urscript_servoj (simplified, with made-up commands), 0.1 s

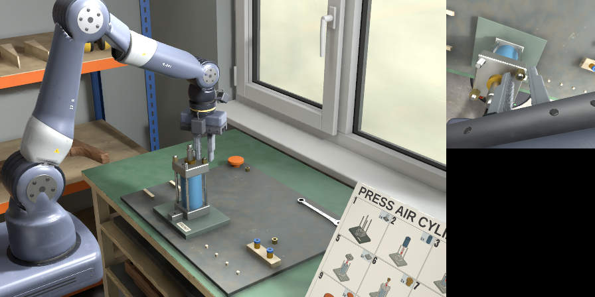R joints 0 29 87 0 64 145, 501 -2 202, 0 0 -100, 57 -82 0, 23. Torso joints 471. Base. Camera -233 -1166 826, 52 76 -40, 82 -57 -2
servoj([0.0045, 0.5080, 1.5118, 0.0003, 1.1225, 2.5316])
rq_move(202)
set_torso([0.471])
set_base([0.000, 0.000, 0.0000])

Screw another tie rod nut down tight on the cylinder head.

servoj([0.0235, 0.4910, 1.4684, -0.0004, 1.1839, 2.3995])
set_base([0.000, 0.000, 0.0004])
